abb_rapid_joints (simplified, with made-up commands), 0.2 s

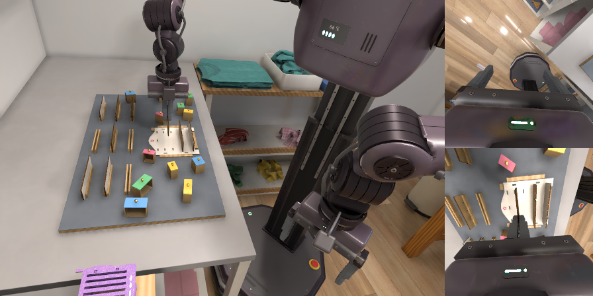R joints 88 86 -112 122 -69 -13 67, 324 -365 109, 1 -1 -100, -82 57 -1, 2. L joints 82 46 -103 110 -75 -11 153, 407 177 111, 0 0 -100, 0 -100 0, 110. Torso joints 805. Base. Camera 771 192 564, -63 -47 -62, -67 73 14
T_ROB_R: MoveAbsJ [87.7,86.4,-112.1,121.6,-68.7,-13.2,67.4], v10, fine, tool0;
T_ROB_R: g_MoveTo 1.9;
T_ROB_L: MoveAbsJ [82.3,46.1,-102.6,110.5,-74.7,-11.3,153.4], v10, fine, tool0;
T_ROB_L: g_MoveTo 110.0;
Set_torso [805.2];
Set_base [0.0,0.0,0.0];

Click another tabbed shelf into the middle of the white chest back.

T_ROB_R: MoveAbsJ [85.1,85.9,-113.5,122.4,-65.6,-15.3,67.7], v150, fine, tool0;
T_ROB_R: g_MoveTo 0.0;
T_ROB_L: MoveAbsJ [82.3,46.1,-102.6,110.4,-74.7,-11.3,153.4], v10, fine, tool0;
Set_base [0.0,0.1,0.0];
